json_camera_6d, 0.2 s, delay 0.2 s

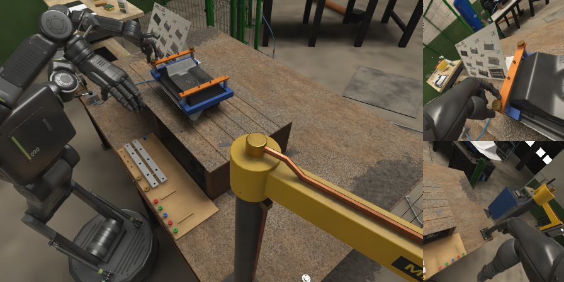R -248 -112 747, 5 69 72, 94 21 -26, 96, tips 15 -12 123, 21 106 124, 4 106 125, -13 107 122, -28 104 102. L -300 -415 1369, 6 68 73, -15 73 -67, 3, tips -1 -34 125, 31 -61 126, 6 -44 75, -9 -41 67, -21 -40 61. Base. Camera 1090, -5 -69 -73
{"right": {"position": [-0.248, -0.112, 0.747], "rotation": [0.334, -0.695, 0.637, 0.941, 0.209, -0.265], "gripper": 0.096, "thumb": [0.015, -0.012, 0.123], "index": [0.021, 0.106, 0.124], "middle": [0.004, 0.106, 0.125], "ring": [-0.013, 0.107, 0.122], "little": [-0.028, 0.104, 0.102]}, "left": {"position": [-0.300, -0.415, 1.369], "rotation": [0.987, 0.065, -0.148, -0.148, 0.730, -0.667], "gripper": 0.003, "thumb": [-0.001, -0.034, 0.125], "index": [0.031, -0.061, 0.126], "middle": [0.006, -0.044, 0.075], "ring": [-0.009, -0.041, 0.067], "little": [-0.021, -0.040, 0.061]}, "base": [0.000, 0.000, 0.000]}

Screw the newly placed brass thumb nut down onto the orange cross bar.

{"right": {"position": [-0.248, -0.112, 0.747], "rotation": [0.334, -0.694, 0.637, 0.941, 0.211, -0.264], "gripper": 0.096, "thumb": [0.015, -0.012, 0.123], "index": [0.021, 0.106, 0.124], "middle": [0.004, 0.106, 0.125], "ring": [-0.013, 0.107, 0.122], "little": [-0.028, 0.104, 0.102]}, "left": {"position": [-0.300, -0.415, 1.369], "rotation": [0.987, 0.065, -0.148, -0.148, 0.730, -0.667], "gripper": 0.018, "thumb": [0.015, -0.024, 0.125], "index": [0.016, -0.070, 0.126], "middle": [0.006, -0.044, 0.074], "ring": [-0.009, -0.041, 0.067], "little": [-0.021, -0.040, 0.060]}, "base": [0.000, 0.000, 0.000]}
